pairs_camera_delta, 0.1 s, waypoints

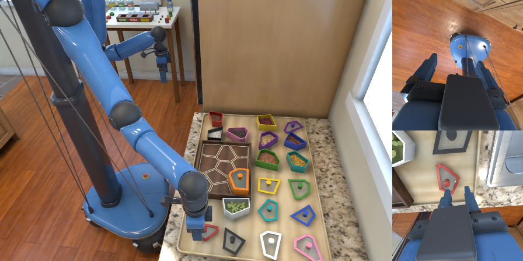R 5 307 888, 6 74 67, -5 67 -74, 33. L -166 -290 1522, 5 74 67, 3 67 -74, 94. Base. Camera 882, -5 -74 -67

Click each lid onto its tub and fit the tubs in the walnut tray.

R: position x=+1 y=-1 z=+0 rotation rx=+0.2 ry=+0.0 rz=+0.6 | L: position x=+0 y=+0 z=+0
